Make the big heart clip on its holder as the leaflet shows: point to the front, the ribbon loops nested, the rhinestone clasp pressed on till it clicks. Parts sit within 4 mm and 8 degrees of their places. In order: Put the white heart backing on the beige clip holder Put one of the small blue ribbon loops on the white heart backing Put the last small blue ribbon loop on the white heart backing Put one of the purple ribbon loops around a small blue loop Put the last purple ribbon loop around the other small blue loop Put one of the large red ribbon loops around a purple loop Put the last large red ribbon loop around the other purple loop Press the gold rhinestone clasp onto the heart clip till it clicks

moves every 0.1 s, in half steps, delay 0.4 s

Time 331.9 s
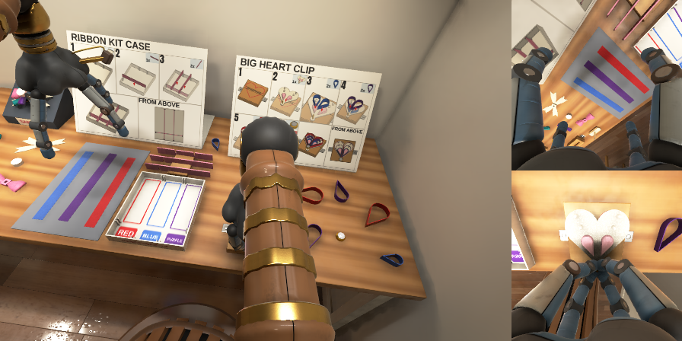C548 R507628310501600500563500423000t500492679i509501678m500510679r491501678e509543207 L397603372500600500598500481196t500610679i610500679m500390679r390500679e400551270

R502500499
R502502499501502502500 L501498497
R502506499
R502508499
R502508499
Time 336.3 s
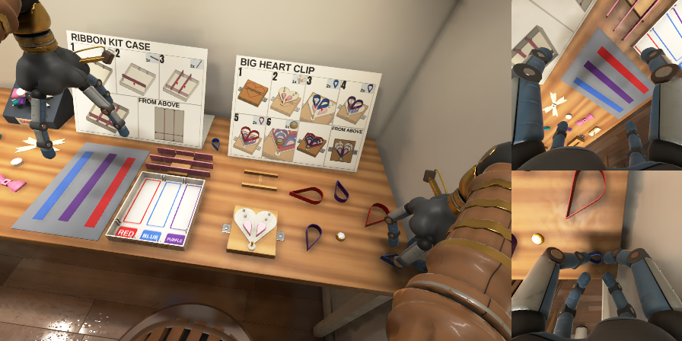C548 R596628306499600500561500421041t500469679i531500679m500530679r469500679e520550235 L397603372500600500598500481196t500610679i610500679m500390679r390500679e400551270

hold
R497498499
hold
hold
hold
R497516499
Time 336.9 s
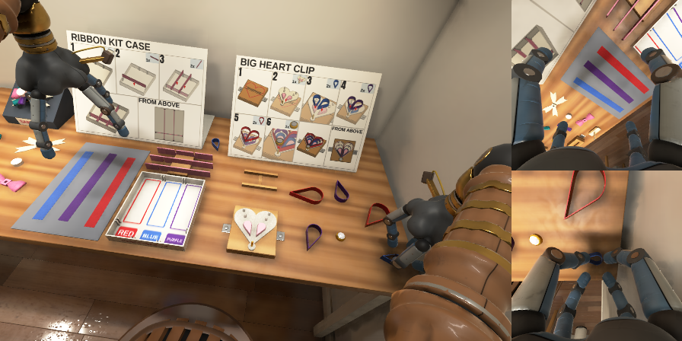C548 R595629306500600500561500421041t500469679i531500679m500530679r469500679e520550235 L397603372500600500598500481196t500610679i610500679m500390679r390500679e400551270

R497534499
R499540498
R499534498
R499518498
hold
R499498498
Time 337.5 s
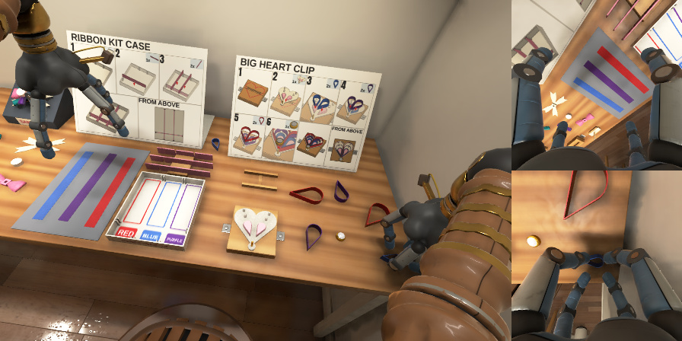C548 R595633306500600500561500421041t500469679i531500679m500530679r469500679e520550235 L397603372500600500598500481196t500610679i610500679m500390679r390500679e400551270

hold
Rt500502500i498500500m500496499r504500499
Rt500504500i496500500m500494499r506500499
Rt500504500i496500500m500494500r506500500
Rt500504500i495500500m500495500r504500500
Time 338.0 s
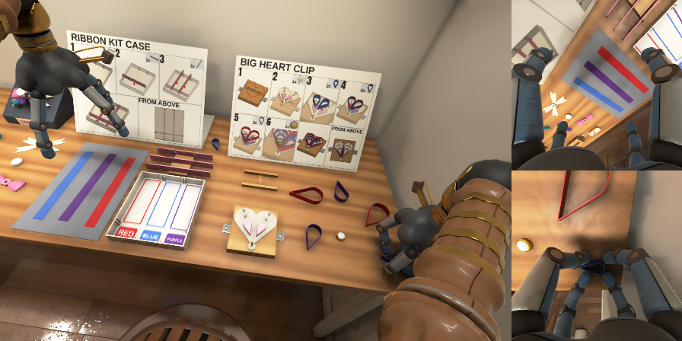C548 R595637306500600500561500421041t500469679i531500679m500530679r469500679e520550236 L397603372500600500598500481196t500610679i610500679m500390679r390500679e400551270

Rt500504500i495500500m500496500r504500500
Rt500504500i495500500m500495500r505500500
Rt500504500i495500500m500495500r505500500
Rt500499500i495500500m500499500r500501500
Rt500502499i497500498m500496498r504500498
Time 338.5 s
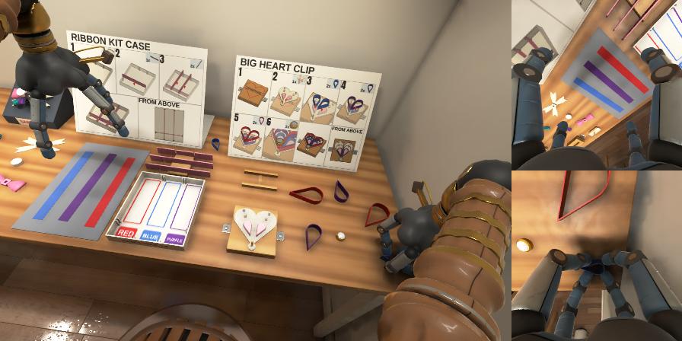C548 R595637306500600500561500421030t500474679i526500679m500524679r475500679e520550236 L397603372500600500598500481196t500610679i610500679m500390679r390500679e400551270

Rt500503498i496500497m500495497r505500497
R499496498t500504498
R499480498
R496464500
R471456500500494500500r505499498
R445460499500484500500
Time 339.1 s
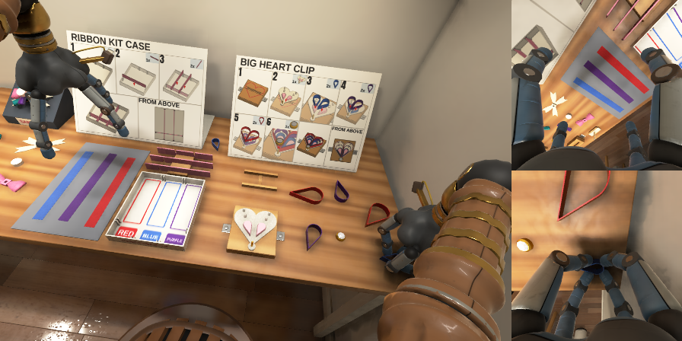C548 R595637306500600500561500421025t500476679i522500679m499521679r478500679e520550236 L397603372500600500598500481196t500610679i610500679m500390679r390500679e400551270

R417476496500476500500
R400492497498472501500e485488437
R392500498499470503500
R394502499501468502500
R404510497501472502500
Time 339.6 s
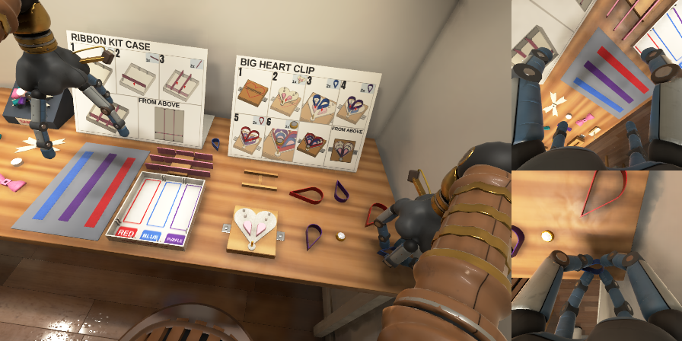C548 R587628307501600500567500426025t500476679i522500678m500521679r478500679e518550230 L397603372500600500598500481196t500610679i610500679m500390679r390500679e400551270

R421520496501478502500
R453528499501486502500
R482534499
R497534499
R501528497i497501499r505498498
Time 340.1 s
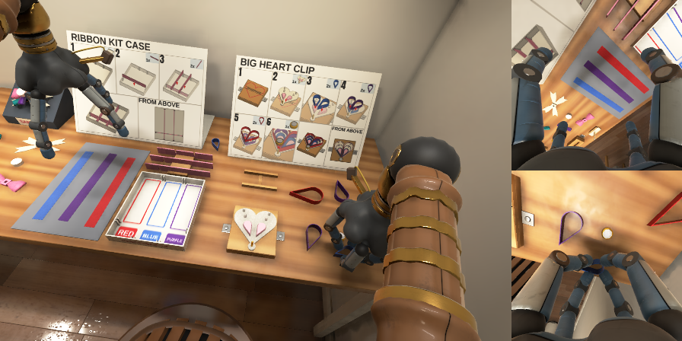C548 R560629306501600500585499447025t500476679i522500678m500521679r478500679e514546214 L397603372500600500598500481196t500610679i610500679m500390679r390500679e400551270

R501514497
R499502498500500500500
hold
R499500498
Rt500502499m501497499r503498498
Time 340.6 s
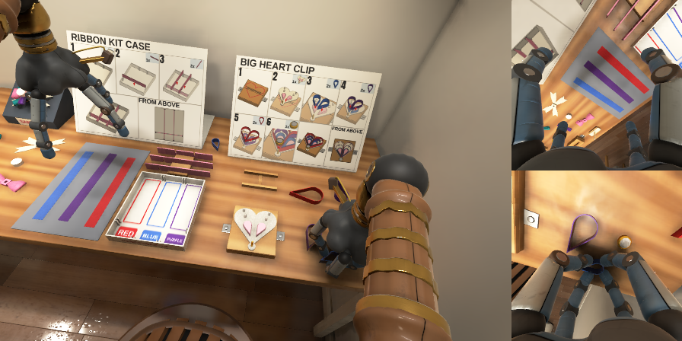C548 R556637306500600500587500450025t500476679i522500678m500521679r478500679e514546213 L397603372500600500598500481196t500610679i610500679m500390679r390500679e400551270

Rt500501500i499500500m500499500r501499500
Rt500499500i501500500m500501500r499500500
Rt500499500i502500500m500501500r499500500
Rt500498500i502500500m500502500r498500500
Rt500497500i503500500m500503500r497500500
Rt500494500i506500500m500508500r493500500
Rt500489500i511500500m500513500r488500500
Rt500485500i515500500m500517500r484500500
Ri514500500m500515500r486500500
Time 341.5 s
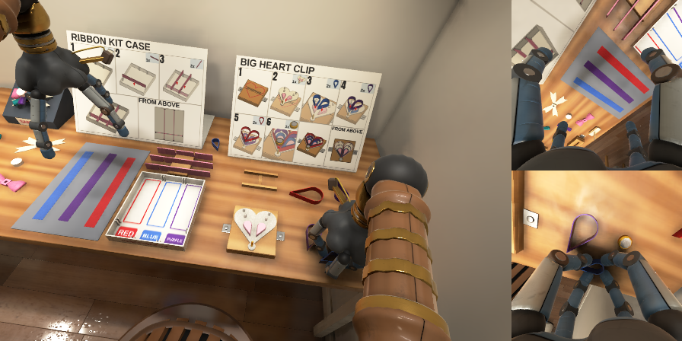C548 R556637306500600500587500450029t500474679i524500679m500523679r476500679e514546213 L397603372500600500598500481196t500610679i610500679m500390679r390500679e400551270

hold
hold
R499496498
R499478498
R502456499
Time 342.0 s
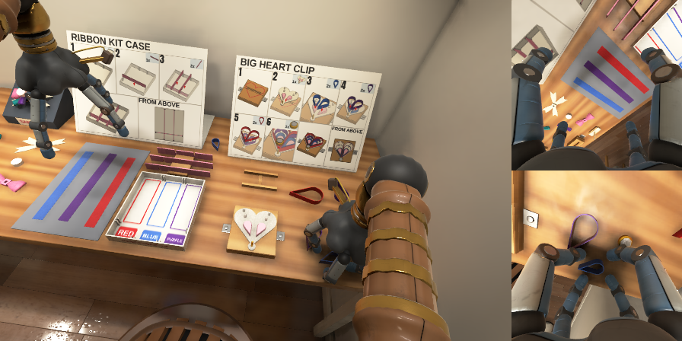C548 R556637306500600500587500450062t500458679i540500679m500540679r460500679e514546213 L397603372500600500598500481196t500610679i610500679m500390679r390500679e400551270

R505440502500502500500
R513436510500506500500
R540454535499520498500
R567478562501534497500
R583494577501540497500
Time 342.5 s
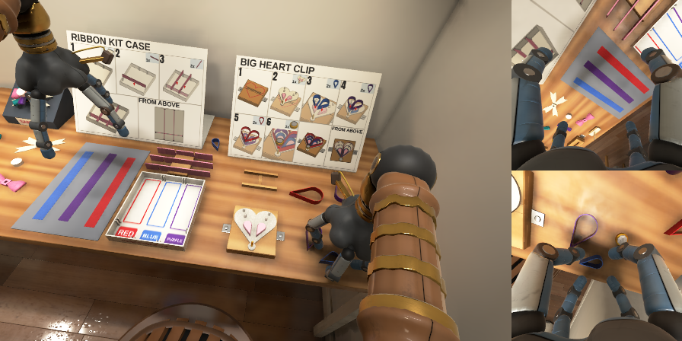C548 R556631306500600500587500450066t500457679i543500679m500543679r457500679e514545212 L397603372500600500598500481196t500610679i610500679m500390679r390500679e400551270

R587498577500542496500
R586498575501542493500
R586498573501542493500
R585498572502542495500
R577504569502538495500
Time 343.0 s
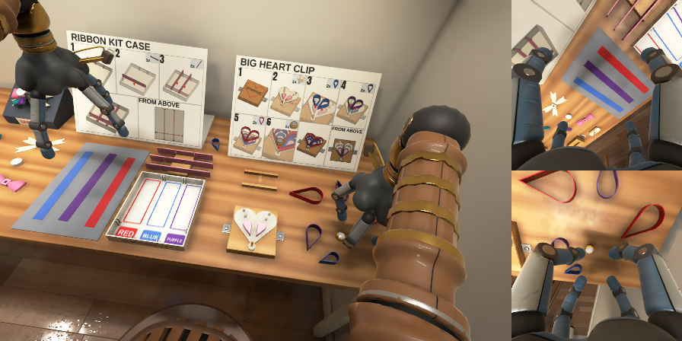C548 R571623321502600500571499429066t500457679i543500679m500543679r457500679e517549227 L397603372500600500598500481196t500610679i610500679m500390679r390500679e400551270

R548520544500524496500
R519532518500510496500
R503524501
hold
hold
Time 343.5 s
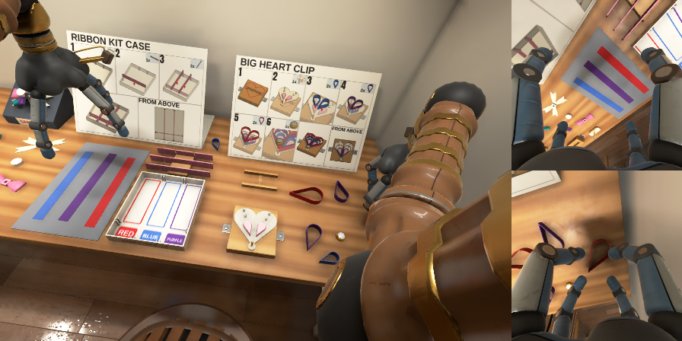C548 R594624340506600499540497408066t500457679i543500679m500543679r457500679e527550255 L397603372500600500598500481196t500610679i610500679m500390679r390500679e400551270

hold
R499506498t500497500i503500500m500502500r497500500
R500512500
R499512498i502500500r498500500
R499512498
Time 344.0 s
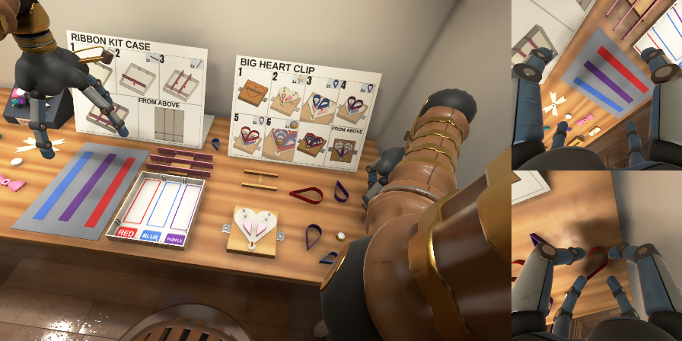C548 R595628341507600499537496407066t500457679i543500679m500543679r457500679e528550259 L397603372500600500598500481196t500610679i610500679m500390679r390500679e400551269

R499518498
R499522498
R499524498
R499522498
R499512498
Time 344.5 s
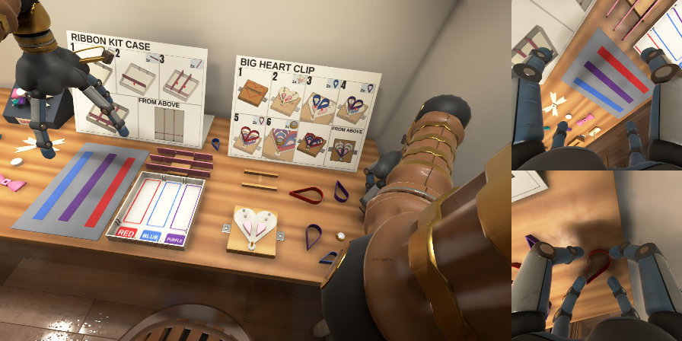C548 R595632342507600499538496407071t500454679i545500679m500545679r455500679e528550259 L397603372500600500598500481196t500610679i610500679m500390679r390500679e400551270

hold
hold
Rt500503500i497500500m500497500r503500500
Rt500505500i495500500m500495500r505500500
Rt500505500
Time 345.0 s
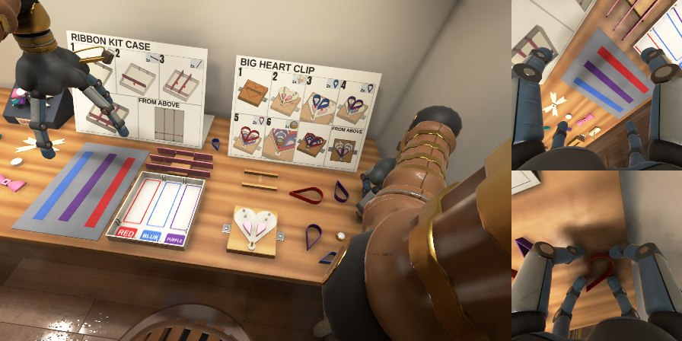C548 R595637341507600499538496407071t500454679i545500679m500545679r455500679e529550260 L397603372500600500598500481196t500610679i610500679m500390679r390500679e400551270

Rt500505500i495500500m500495500r505500500
Rt500505500i495500500m500495500r505500500
Rt500505500i495500500m500495500r505500500
Rt500505500i500501500m500499500r500500499
Rt500505500r499500499
Rt500505500i501501499
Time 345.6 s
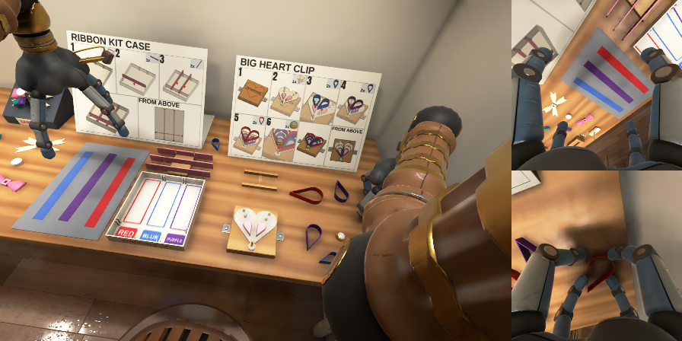C548 R595637341507600499538496407060t500461679i540500679m500540679r460500679e529550259 L397603372500600500598500481196t500610679i610500679m500390679r390500679e400551270

Rt500505500
Rt500505500
Rt500505500r499500500
R499494498t500501500m500497499r500501500
R499476498t500502499i496500499m500493498r504500499
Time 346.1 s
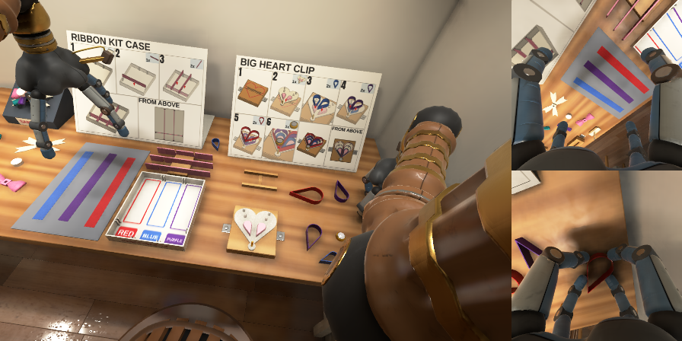C548 R595637341507600499538496407051t500468679i540500679m500539679r460500678e529550259 L397603372500600500598500481196t500610679i610500679m500390679r390500679e400551270

R495458494500496500500
R477456469500482500500t500503498i495500499m500493498r505500499
R455466439500466500500t500504498
R442484421500454500500r502501499
R441504417498452501500
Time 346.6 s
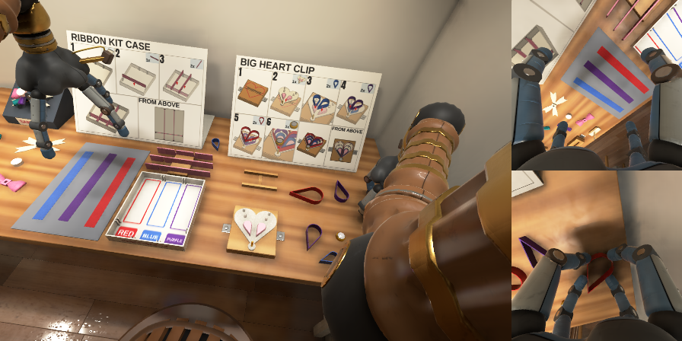C548 R595634341507600499538497408048t500471679i539500678m500538679r460500678e528550259 L397603372500600500598500481196t500610679i610500679m500390679r390500679e400551270

R459526442499466503500
R481538473501484502500
R494540492
R497532499
R499518498t500503499m501494498r502502500
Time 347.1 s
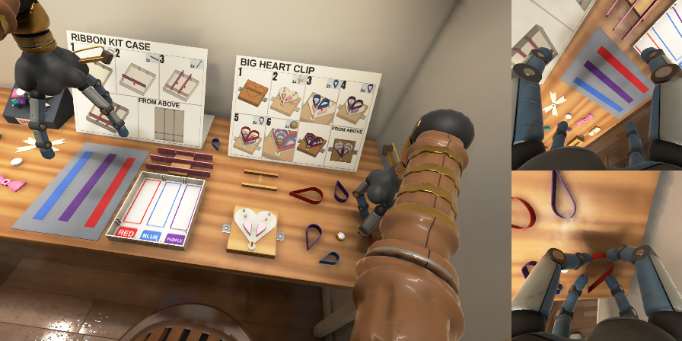C548 R583629325507600502567496426047t500472679i538500678m499538679r462499678e520551239 L397602372500600500598500481196t500610679i610500679m500390679r390500679e400551270

R498504496500500500500
hold
hold
Rt500502499i497500499m500495499r501501500
Rt500501500i499500500m500498500
